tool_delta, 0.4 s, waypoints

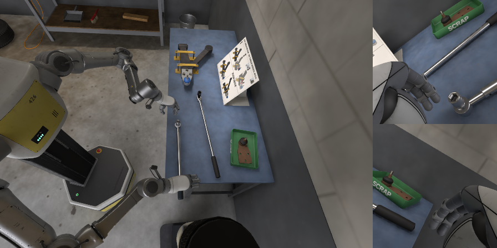R 77 904 192, 41 89 17, 90 -43 8, 47, tips 13 19 134, 25 82 135, 7 82 136, -11 83 131. L -47 897 588, -2 100 -1, -100 -2 -8, 49, tips 14 -20 134, 25 -87 136, 7 -83 135, -11 -81 132. Base. Camera 1025, 6 87 50, 100 -7 0

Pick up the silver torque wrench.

R487487496500499500501t500500500i500500500m500500500r500500500 L542478513516500501491t500497500i500508500m500504500r500503500 B500500500
